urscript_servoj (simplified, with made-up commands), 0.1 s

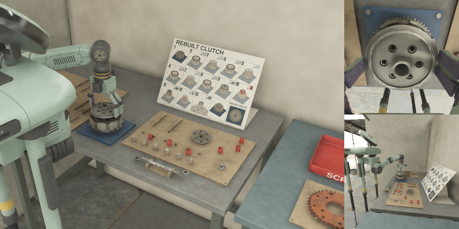R joints -84 105 65 127 63 100 -57, 549 97 85, 0 0 -100, 16 -99 0, 113. Torso joints 584. Base. Camera -301 -855 856, 68 50 -53, 61 -79 3
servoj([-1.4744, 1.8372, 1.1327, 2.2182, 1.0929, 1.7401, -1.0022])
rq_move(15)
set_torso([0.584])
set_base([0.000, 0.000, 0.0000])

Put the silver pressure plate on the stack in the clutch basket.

servoj([-1.4764, 1.8290, 1.1470, 2.2292, 1.1063, 1.7297, -1.0045])
rq_move(28)
